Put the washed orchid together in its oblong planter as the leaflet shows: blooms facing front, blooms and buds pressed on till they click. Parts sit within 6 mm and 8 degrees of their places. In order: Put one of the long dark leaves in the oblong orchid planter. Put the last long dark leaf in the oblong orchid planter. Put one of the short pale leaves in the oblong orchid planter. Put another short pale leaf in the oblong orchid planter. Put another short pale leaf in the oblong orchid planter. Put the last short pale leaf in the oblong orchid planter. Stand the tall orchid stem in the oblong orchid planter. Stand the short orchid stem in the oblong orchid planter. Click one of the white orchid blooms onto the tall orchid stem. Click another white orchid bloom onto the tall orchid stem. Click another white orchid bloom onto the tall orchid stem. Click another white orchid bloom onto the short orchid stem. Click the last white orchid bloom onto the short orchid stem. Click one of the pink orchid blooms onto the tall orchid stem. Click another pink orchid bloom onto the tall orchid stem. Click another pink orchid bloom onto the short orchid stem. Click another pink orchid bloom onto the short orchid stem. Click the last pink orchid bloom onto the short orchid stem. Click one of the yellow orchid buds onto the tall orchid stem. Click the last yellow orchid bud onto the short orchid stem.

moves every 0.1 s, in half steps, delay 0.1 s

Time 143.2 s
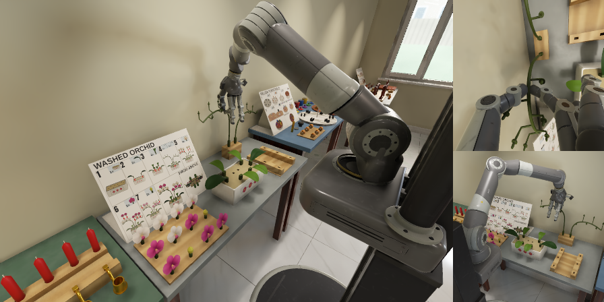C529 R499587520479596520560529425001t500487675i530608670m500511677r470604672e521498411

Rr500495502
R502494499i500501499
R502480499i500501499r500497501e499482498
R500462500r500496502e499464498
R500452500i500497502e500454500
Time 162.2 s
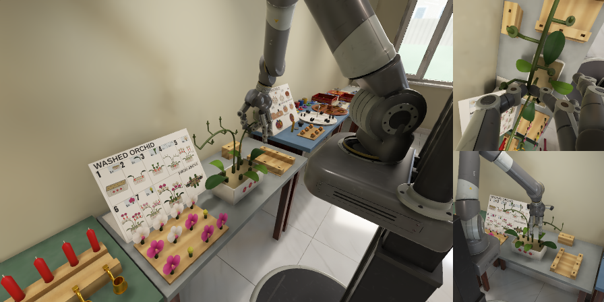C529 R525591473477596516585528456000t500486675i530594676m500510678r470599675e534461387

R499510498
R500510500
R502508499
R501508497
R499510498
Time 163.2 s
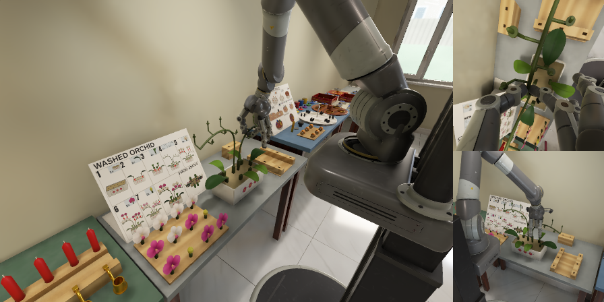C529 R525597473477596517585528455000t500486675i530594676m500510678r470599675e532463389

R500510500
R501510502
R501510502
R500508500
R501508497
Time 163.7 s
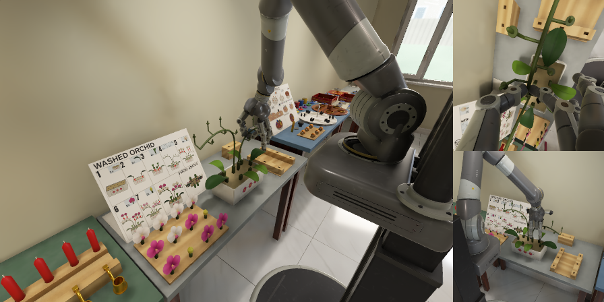C529 R525600473477596517585528455000t500486675i530594676m500510678r470599675e530465391

R502508499
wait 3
R500500500t500511495m500481491
R501498502t500499500m500499500
Rt500498500m500501500
Rt500498500m500502500
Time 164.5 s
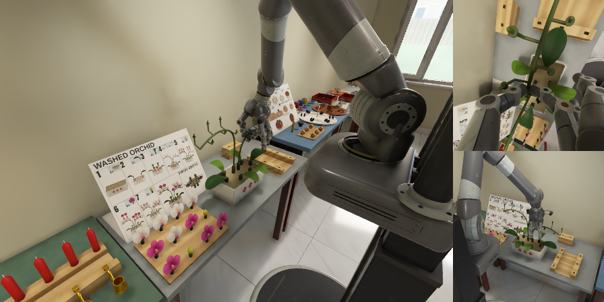C529 R525601473477596517585528456002t500485675i530594676m500511678r470599675e530465391

Rt500497500m500503500
R500498500t500492500i500509496m500509500r500507496
R503484498t500490500i500519490m500510499r500515491
R507468493t500494500r500516490
R511460487i500519488m500504500r500513491
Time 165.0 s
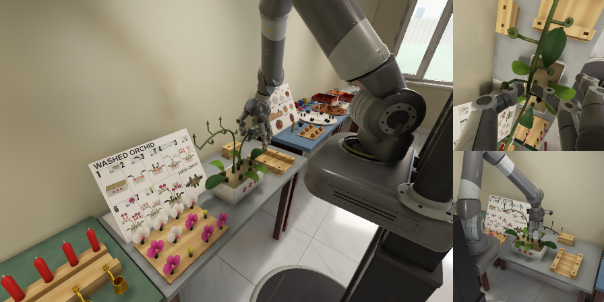C529 R525599473477596517585528455018t500478676i530602672m500519678r470606671e531464391

R510460478499500498500i500512491r500509493
R506466456497500495500i500510492r500507494e519476446
R503472435496500493500r500507494e521476435
R499476426495500491500i500503497e533472435
R499478426495500491500i500503497e535478434
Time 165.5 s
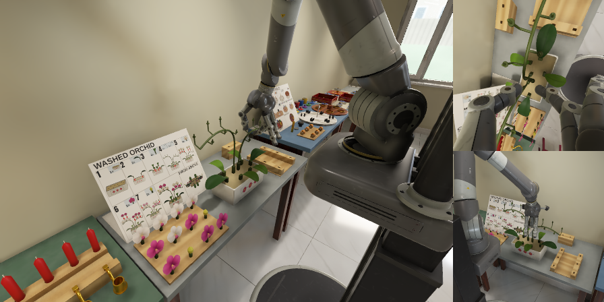C529 R528589463480597515586525455024t500475676i530620661m500523678r470622660e538457378

R499478426493500493500e527486429
R492480423493500493500i500503497
R484484421495500491500i500506494
R480488421494498490500
R465492409494498490500
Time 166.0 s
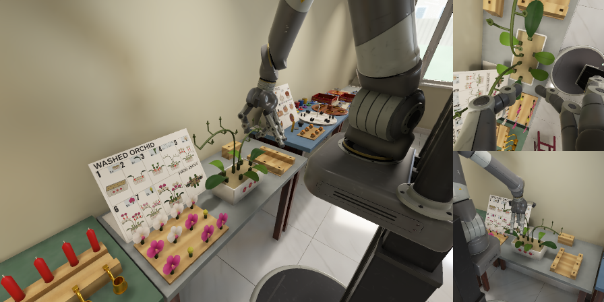C529 R526583442487598511587517454024t500475676i530618663m500523678r470625657e546453358

R449496398494498490500
R436506396494498490500
R428516401494498490500e490540426
R420524411494500490500e481542442
R412532418495502491500
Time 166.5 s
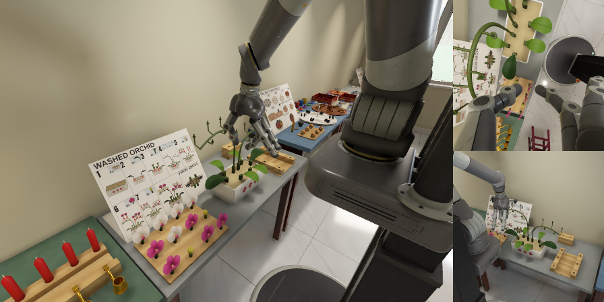C529 R512584415496600507589507454024t500475676i530619662m500523678r470625657e545462333

R405540429493502493500
R400548439492504491500
R397552450491506489500
R397556455490506492500
R397560458490506492500
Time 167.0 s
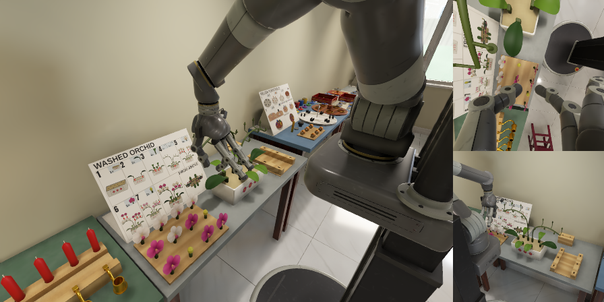C529 R487595397507600502587495451024t500475676i530619662m500523678r470625657e531479324

R395562463489508490500
R395564466489508490500
R396564468490508492500
R400564470490508492500
R403566472488510491500
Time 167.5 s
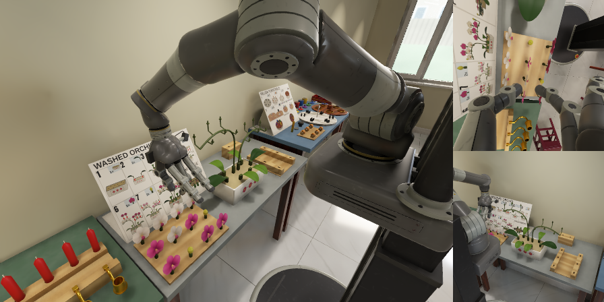C529 R458611386518598493582481446024t500475676i530619662m500523678r470625657e512501330

R413564476489510493500
R423560477489508493500
R432556476487508494500
R437552482488508496500
R451544485491506496500
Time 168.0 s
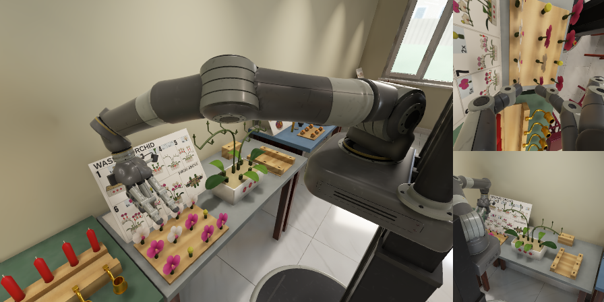C529 R435627379527595482575468441024t500475676i530619662m500523678r470625657e499525349

R469532491493504497500
R482518494496504500500
R493508497
hold
R500500500498500501500
